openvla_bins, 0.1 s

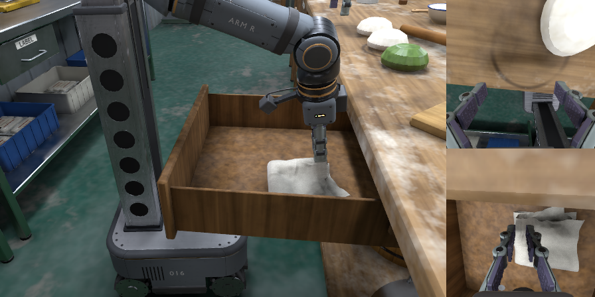R 190 0 672, 22 69 69, -8 72 -69, 18. L 361 -429 1065, 2 84 54, 1 54 -84, 106. Camera 1079, -3 -84 -54

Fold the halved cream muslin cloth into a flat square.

123 129 120 116 128 130 87 128 128 128 128 128 128 255
